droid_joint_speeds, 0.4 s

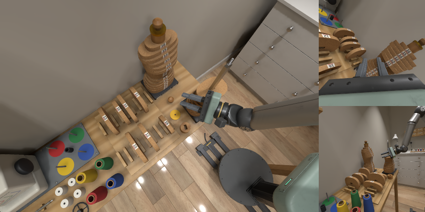R joints -14 37 9 123 -7 -58 125, 621 251 233, 87 46 -20, 43 -47 77, 26. Torso joints 542. Base. Camera 505 450 756, 28 -19 -94, -61 -79 -2

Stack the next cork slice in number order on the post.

[-0.36, 0.30, 0.14, -0.68, 1.20, 0.49, -0.07, 0.76, -0.001, 0.000, 0.000, 0.000]
